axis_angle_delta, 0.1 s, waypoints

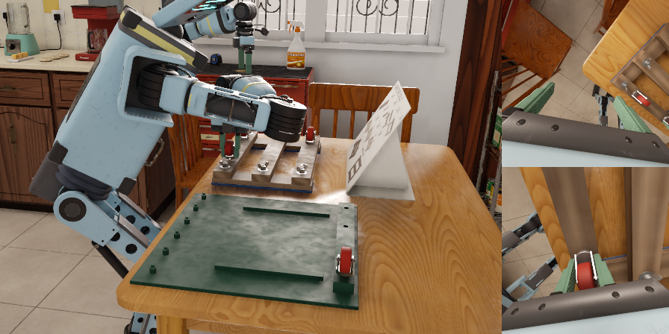R 298 -81 829, 0 0 -100, 92 -40 0, 32. L 449 377 1020, 0 0 -100, 0 -100 0, 110. Base. Camera -22 -1631 1338, 23 92 -33, 97 -24 2

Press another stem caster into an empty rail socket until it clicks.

right position: 0.0 0.0 -0.3; rotation: 0.15 -0.42 -0.89 0.5; gripper: 1.9
left position: 0.0 -0.1 -0.1; rotation: -0.54 0.84 0.08 0.3
base: 0.0 0.0 0.0
